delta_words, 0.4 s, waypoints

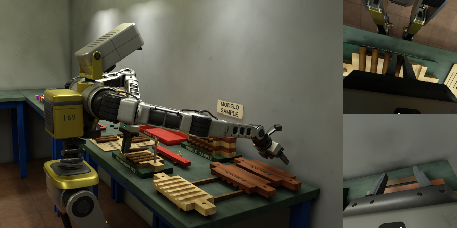R 477 463 1409, 64 65 40, 53 0 -85, 70. L -192 463 1475, -17 98 -10, -53 -1 85, 17. Base. Camera 1400, 1 19 98, 100 -3 0

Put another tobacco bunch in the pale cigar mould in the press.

R right 0 L down 20 tipaway 0 close 2
